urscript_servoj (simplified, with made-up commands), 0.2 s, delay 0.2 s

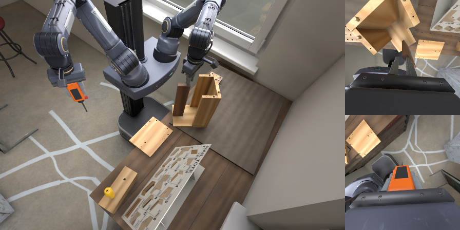R joints 10 -31 -34 101 -32 91 -17, 102 -501 353, 0 0 -100, -50 -86 0, 42. L joints -25 46 43 74 -39 89 71, 395 -111 320, 0 -1 -100, 2 -100 1, 18. Torso joints 588. Base. Camera 653 -681 970, -26 47 -84, 79 60 9
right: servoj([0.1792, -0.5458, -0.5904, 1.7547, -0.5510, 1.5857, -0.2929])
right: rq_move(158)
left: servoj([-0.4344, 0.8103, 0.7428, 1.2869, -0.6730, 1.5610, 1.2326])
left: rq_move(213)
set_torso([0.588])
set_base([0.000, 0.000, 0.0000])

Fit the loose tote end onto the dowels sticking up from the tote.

right: servoj([0.1799, -0.5462, -0.5882, 1.7542, -0.5508, 1.5871, -0.2922])
right: rq_move(181)
left: servoj([-0.4660, 0.7995, 0.7398, 1.2162, -0.6608, 1.6329, 1.2132])
set_torso([0.589])
